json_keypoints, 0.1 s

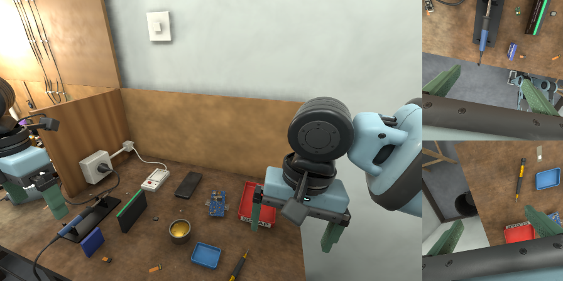R 498 -29 133, 0 0 -100, 0 100 0, 110. L 377 435 164, 0 0 -100, 0 -100 0, 110. Base. Head 20 27. Camera 242 30 437, 84 30 -46, 33 -94 0
{"right": {"points": [498.0, -29.0, 253.3, 497.9, -94.0, 133.3, 498.0, 36.0, 133.3]}, "left": {"points": [377.3, 435.4, 283.7, 377.3, 370.4, 163.6, 377.3, 500.4, 163.7]}, "base": [0.0, 0.0, 0.000], "head": [0.342, 0.476]}

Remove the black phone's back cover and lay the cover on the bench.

{"right": {"points": [497.8, -28.9, 253.4, 497.6, -93.9, 133.5, 497.8, 36.1, 133.4]}, "left": {"points": [377.0, 435.6, 283.6, 377.0, 370.6, 163.6, 377.0, 500.6, 163.6]}, "base": [31.9, 23.6, 0.010]}
